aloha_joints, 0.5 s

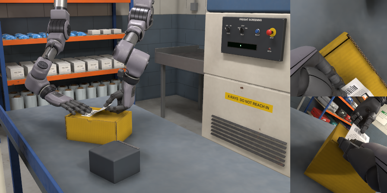R joints 14 0 54 59 -62 -98, 444 -107 48, 10 26 -96, 31 91 28, 34, tips 55 104 75, 31 147 92, 5 158 97, -20 147 95, -44 122 85. L joints 32 -9 42 18 -80 75, 509 64 131, -24 -86 -46, -11 -44 89, 0, tips 15 -41 124, 21 -51 126, 5 -52 124, -12 -43 56, -28 -41 51. Torso joints 704. Base. Camera 1759 307 505, -96 -7 -26, -8 100 -1
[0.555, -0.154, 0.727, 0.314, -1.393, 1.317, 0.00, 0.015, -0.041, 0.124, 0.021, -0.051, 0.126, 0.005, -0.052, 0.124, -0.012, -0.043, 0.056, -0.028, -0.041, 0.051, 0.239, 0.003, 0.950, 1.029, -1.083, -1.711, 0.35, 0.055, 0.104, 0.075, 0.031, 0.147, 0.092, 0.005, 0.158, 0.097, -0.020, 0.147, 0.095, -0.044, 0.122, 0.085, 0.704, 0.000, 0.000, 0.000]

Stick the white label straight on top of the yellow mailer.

[0.552, -0.155, 0.735, 0.313, -1.398, 1.319, 0.01, 0.015, -0.038, 0.125, 0.021, -0.055, 0.126, 0.005, -0.055, 0.124, -0.012, -0.043, 0.056, -0.028, -0.041, 0.051, 0.249, -0.011, 0.919, 0.979, -1.062, -1.696, 0.19, 0.055, 0.104, 0.075, 0.030, 0.140, 0.101, 0.005, 0.149, 0.106, -0.019, 0.141, 0.101, -0.045, 0.122, 0.085, 0.704, 0.000, 0.000, 0.000]
